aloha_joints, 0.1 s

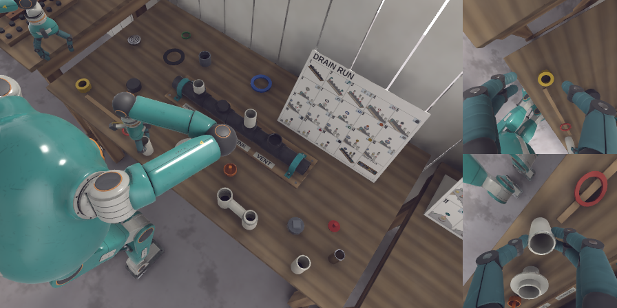R joints 102 42 -69 135 82 -96 69, 309 -36 69, 1 1 -100, 71 70 1, 32, tips 0 -24 144, 12 25 146, -12 25 146. L joints 104 123 -76 124 -73 81 -4, 363 437 163, 0 -1 -100, 87 -50 0, 71, tips 0 45 145, 12 -44 146, -12 -44 147. Torso joints 353. Base. Camera 54 -629 1101, 36 28 -89, 62 -78 1
[1.819, 2.145, -1.331, 2.165, -1.272, 1.417, -0.070, 0.57, 0.000, 0.045, 0.145, 0.012, -0.044, 0.146, -0.012, -0.044, 0.147, 1.784, 0.738, -1.209, 2.358, 1.437, -1.674, 1.210, 0.25, 0.000, -0.024, 0.144, 0.012, 0.025, 0.146, -0.012, 0.025, 0.146, 0.353, 0.000, 0.000, 0.000]

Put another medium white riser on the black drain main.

[1.819, 2.146, -1.331, 2.165, -1.272, 1.417, -0.071, 0.57, 0.000, 0.045, 0.145, 0.012, -0.044, 0.146, -0.012, -0.044, 0.147, 1.784, 0.738, -1.209, 2.358, 1.437, -1.675, 1.210, 0.13, 0.000, 0.015, 0.123, 0.012, -0.008, 0.132, -0.012, -0.009, 0.132, 0.353, 0.000, 0.000, 0.000]
